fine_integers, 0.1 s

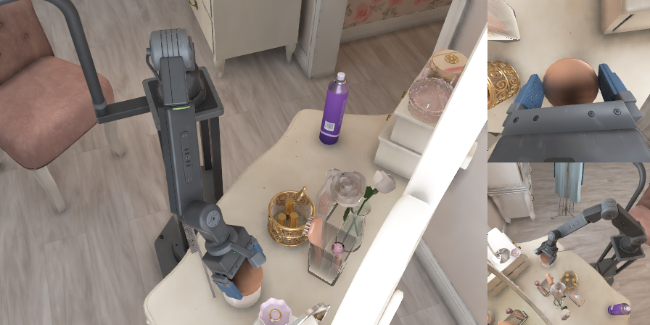R 562 -8 95, 38 33 -86, 66 -75 0, 91. Camera 1013 -165 1095, -58 20 -79, 32 95 0
56209,-843,9518,-26815,-10116,-7303,9077

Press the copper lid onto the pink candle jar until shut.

56210,-841,8567,-26824,-10133,-7298,8032
